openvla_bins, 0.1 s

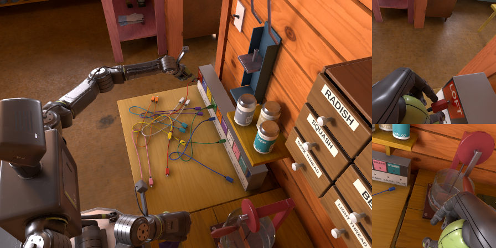R -28 284 888, -3 28 96, 100 -4 4, 12, tips 15 28 124, 15 66 125, 7 44 74, -10 40 66, -22 40 59. L 42 -231 1488, 72 46 52, 29 49 -82, 8, tips 15 -31 124, 15 -64 125, 7 -44 74, -10 -40 66, -21 -39 59. Base. Camera 1125, 1 -62 -78

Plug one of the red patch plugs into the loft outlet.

128 128 128 128 128 128 33 128 128 128 128 128 128 128 128 128 128 128 128 128 128 128 128 128 129 128 128 128 8 128 128 128 128 128 128 128 128 128 128 128 128 128 128 128 128 128 128
